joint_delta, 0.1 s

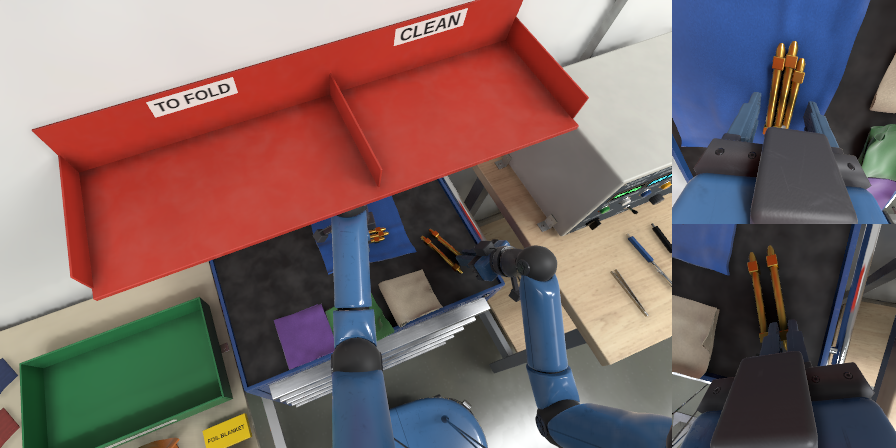R joints 8 1 120 17 -92 -28, 519 -210 24, 49 23 -84, 43 -90 0, 13. L joints -15 41 66 9 -101 -77, 651 27 29, 5 -17 -98, -100 7 -6, 62. Torso joints 740. Base. Camera 249 197 991, 43 -11 -90, -29 -96 -2

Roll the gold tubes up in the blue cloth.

R502498497501504497487 B500500500
